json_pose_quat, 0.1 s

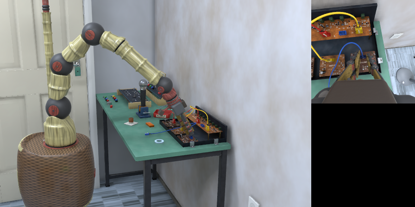R 691 -119 59, 48 7 -88, 14 -99 0, 20. Base. Camera 343 -1860 707, 10 96 -27, 99 -10 0
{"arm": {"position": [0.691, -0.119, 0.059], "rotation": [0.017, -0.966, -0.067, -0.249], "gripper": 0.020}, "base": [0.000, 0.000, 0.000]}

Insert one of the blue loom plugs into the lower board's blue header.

{"arm": {"position": [0.688, -0.118, 0.042], "rotation": [0.017, -0.967, -0.068, -0.246], "gripper": 0.000}}
